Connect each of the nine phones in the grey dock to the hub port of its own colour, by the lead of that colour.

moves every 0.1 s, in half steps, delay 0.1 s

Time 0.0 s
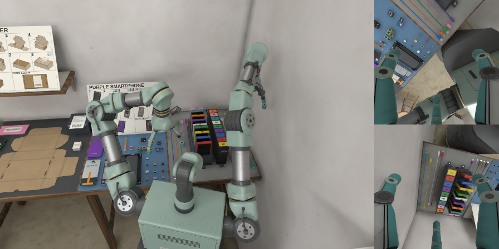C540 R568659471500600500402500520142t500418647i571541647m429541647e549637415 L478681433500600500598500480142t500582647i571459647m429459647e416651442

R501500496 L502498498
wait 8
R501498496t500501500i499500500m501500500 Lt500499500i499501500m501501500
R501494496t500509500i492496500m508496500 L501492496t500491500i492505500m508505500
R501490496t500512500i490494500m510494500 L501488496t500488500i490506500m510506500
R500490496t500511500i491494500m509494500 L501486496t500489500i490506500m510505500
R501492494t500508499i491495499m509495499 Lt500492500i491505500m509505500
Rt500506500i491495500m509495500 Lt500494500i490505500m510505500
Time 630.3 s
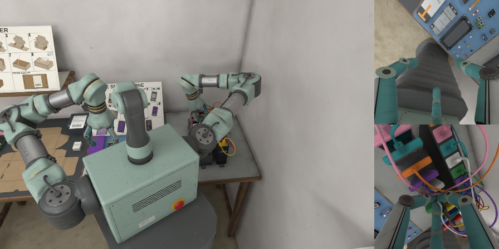C540 R521702496530595504559484421002t500490644i508505644m494503643e567633468 L426665417500600500514500599081t500548646i542476646m458475647e362631402

Rt500500501m500500501
Rt500501500
hold
Rt500502499i498498499m501499500
hold
Ri497498499m502499499
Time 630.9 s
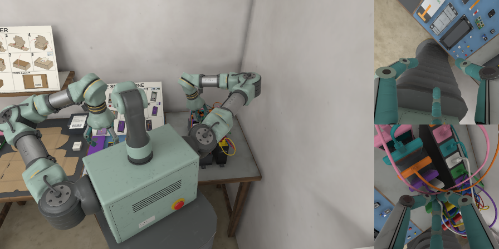C540 R521702496530595504559484421002t500490645i508505645m494503644e567633468 L426665417500600500514500599081t500548646i542476646m458475647e362631402

R498498498t500503499i496497498m503499499
R496500497m503498498
R494504497t500504498i495497497m504498498
R496508497t500505497i494496496m505497497
R498510496t500506497i493495496m506496497
R500510496i492495496m506496497
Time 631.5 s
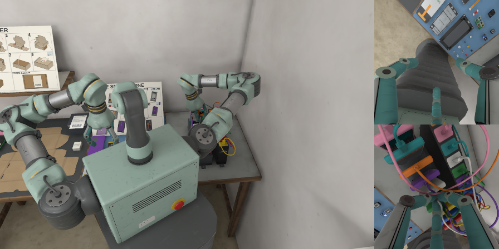C540 R520702496530595504559484421000t500491645i508505644m495503643e566633469 L426665417500600500514500599081t500548646i542476646m458475647e362631402

hold
R502508498
R502508498
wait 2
R504510498
R504514498
R504518498
R506520497
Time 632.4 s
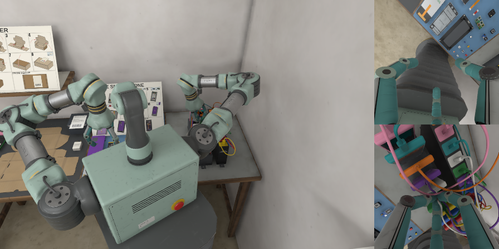C540 R519702496530595504559485421000t500492644i508505644m496503643e566633469 L426665417500600500514500599081t500548646i542476646m458475647e362631402

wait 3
R508520497
R510520497
R512520497
hold
R512520497
hold
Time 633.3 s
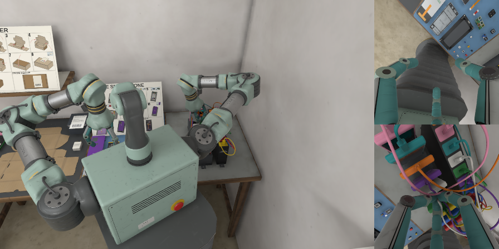C540 R519702496530595505559485421000t500492644i508505644m496503643e566633469 L425665417500600500514500599081t500548646i542476646m458475647e362631402

hold
R512524497
R512526497
R512528497
R512530499
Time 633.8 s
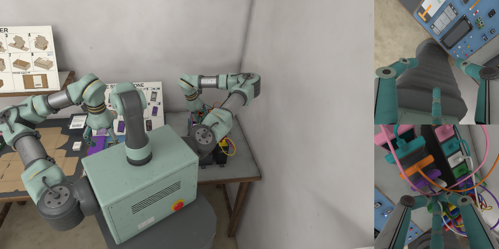C540 R520702496530595505559486421000t500493644i508505644m496503643e567633469 L425665417500600501514499599081t500548646i542476646m458475647e362631402

hold
hold
hold
R510524497
R508518497
R506510497
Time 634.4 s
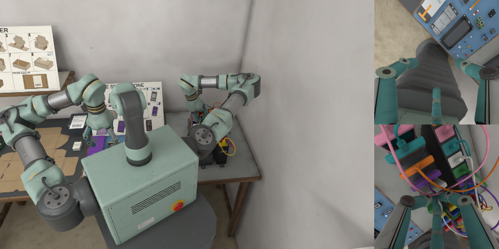C540 R520703496530595505559486420000t500493643i508505644m496503642e567633469 L425665417500600501514499599081t500548646i542476646m458475647e362631402

R504504498t500503499i492495496
R502502498t500501500i495497498m501498500
R501500496t500496502i500500501m495502503
R501500496t500493503i504502502m491504504
Rt500492503i505502502m490505504
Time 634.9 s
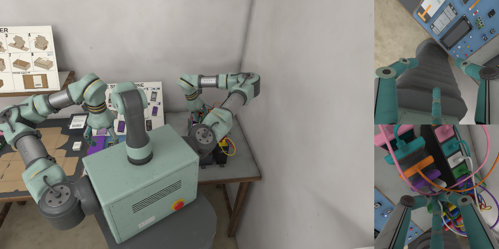C540 R520702496530595504559485421000t500492644i509505645m496503643e566633469 L426665417500600500514500599081t500548646i542476646m458475647e362631402

Rt500493502i505502501m489505505
Rt500498501m488505506
R499494494i501501500m487505506
R497488494t500499500i502501500m484506506
R497478492i501501500m483506505
